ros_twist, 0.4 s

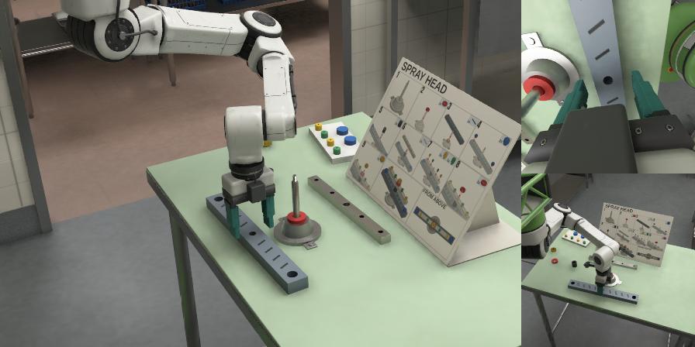R 521 -210 46, 0 0 -100, -100 -4 0, 66. Base. Camera -1 -1540 935, 34 81 -47, 91 -41 -6

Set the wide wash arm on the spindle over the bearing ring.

twist: {linear: {x: 0.001, y: 0.000, z: -0.039}, angular: {x: 0.00, y: 0.00, z: 0.00}}
gripper: {position: 0.066}
cmd_vel: {linear: {x: 0.000, y: 0.000}, angular: {z: 0.000}}
